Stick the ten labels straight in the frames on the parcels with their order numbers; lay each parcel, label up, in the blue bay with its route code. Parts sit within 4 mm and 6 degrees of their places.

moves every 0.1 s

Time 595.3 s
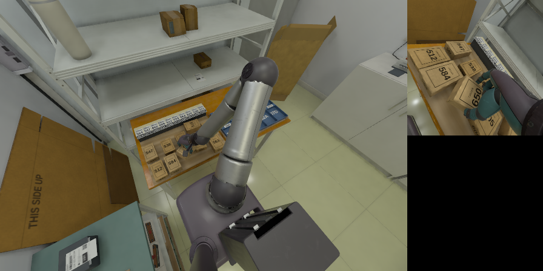C556 R472686351499600499421500561045t515506624i515589626m506544563r490542556l478542551e537556341

R502499500501554499500
R503500499501554498500e444501505
R503499498501554498500
R502500497500554498500
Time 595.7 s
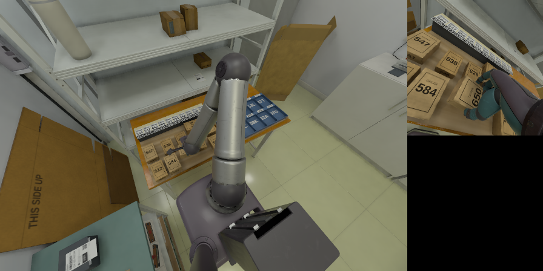C556 R472686351499600500472500596045t515506624i515589626m506544563r490542556l478542551e519555342

R500500498500554499500
R499500498500554499500e465513506
R499500498500554499500
R499500497499554500500
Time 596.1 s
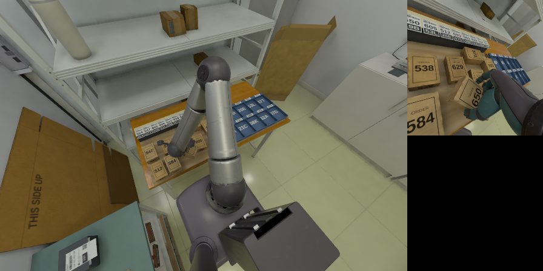C556 R473685352500600501534499594045t515506624i515589626m506544563r490542556l478542551e507558343

R499500497499554500500
R499500497499550500500
R499500498499541500500
R499511498499529500500e493521513
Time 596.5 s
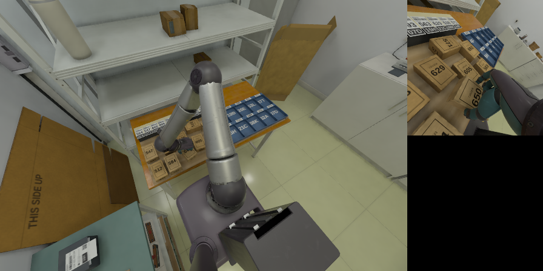C556 R473685351500600501580500560045t515506624i515589626m506544563r490542556l478542551e502563346

R500531499
R500539499
R500530500
hold
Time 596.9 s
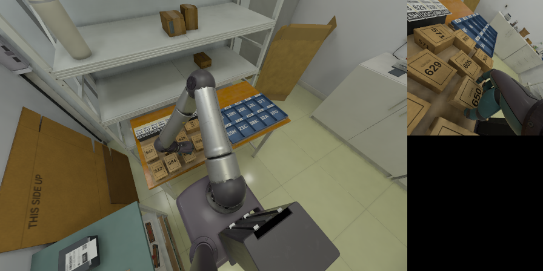C556 R473696351500600500588500548045t515506624i515589626m506544563r490542556l478542551e498573351

hold
hold
hold
R501507500497500499500
